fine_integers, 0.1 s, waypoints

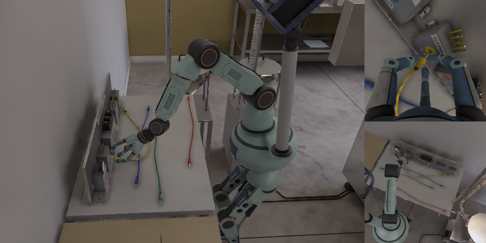R 624 151 911, 75 -4 -66, 29 -88 38, 29, tips 0 -23 147, 20 11 147, -20 11 147. Base. Camera 437 1266 1856, -7 -82 -57, -100 7 2
62427,15072,91117,25825,6367,11633,2921,0,-2276,14675,1954,1113,14655,-1963,1114,14681,0,0,0

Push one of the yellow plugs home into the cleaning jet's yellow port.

62314,15271,91125,24740,6894,13452,2963,0,-2289,14675,1999,1132,14628,-2041,1132,14670,-17,20,0
